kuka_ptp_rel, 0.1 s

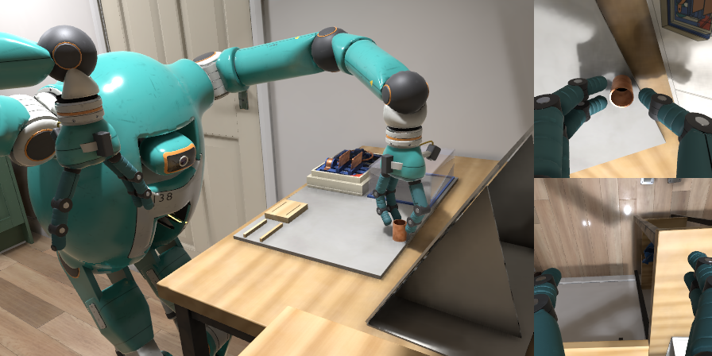R joints -4 114 49 133 -61 89 147, 311 -295 161, 0 0 -100, 0 100 0, 126, tips 0 -75 146, 12 74 147, -12 74 147. L joints 119 41 -97 63 -71 78 15, 618 101 47, 0 -1 -100, 87 -50 0, 32, tips 0 25 145, 12 -24 147, -12 -24 147. Torso joints 416. Base. Camera 878 -652 437, -56 75 -35, 82 57 -8

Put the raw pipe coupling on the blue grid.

L: PTP_REL {A1 -0.07, A2 0.00, A3 -0.02, A4 0.02, A5 -0.03, A6 -0.07, A7 0.00}
L: GRIP(32.5)
